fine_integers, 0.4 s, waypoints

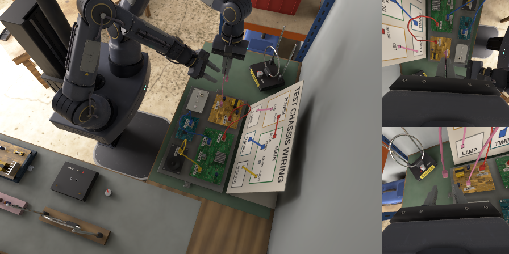R 480 163 146, 73 16 -66, 0 -97 -24, 40. L 531 84 293, 0 -21 -98, -100 0 0, 2. Base. Camera 615 -510 1029, -16 41 -90, 95 31 -3
47960,16311,14617,-26737,1466,-11687,3977,53095,8365,29255,21095,-21171,2242,232,0,0,0

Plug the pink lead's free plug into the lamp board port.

52730,16411,14774,-27160,871,-11253,3977,53069,8357,29284,21094,-21171,2244,0,17,-12,-1
